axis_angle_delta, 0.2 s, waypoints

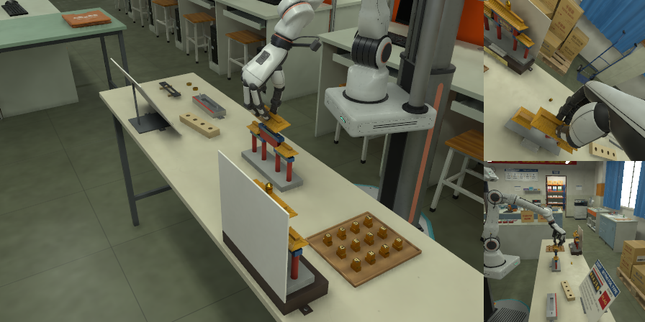R 510 298 216, -15 -12 -98, 94 28 -18, 7, tips 21 50 177, 33 77 178, 8 79 178, -14 61 80, -31 59 72. Base. Camera 788 1483 781, -14 -84 -52, -98 18 -2

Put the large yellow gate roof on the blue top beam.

position: 0.0 0.0 -1.1; rotation: -0.19 0.65 0.74 0.3; gripper: 0.0; thumb: 0.2 1.5 -0.5; index: -0.2 -0.9 -0.4; middle: 0.0 -0.7 -0.3; ring: 0.0 0.0 0.0; little: 0.1 0.0 0.1
base: 0.0 0.0 0.0
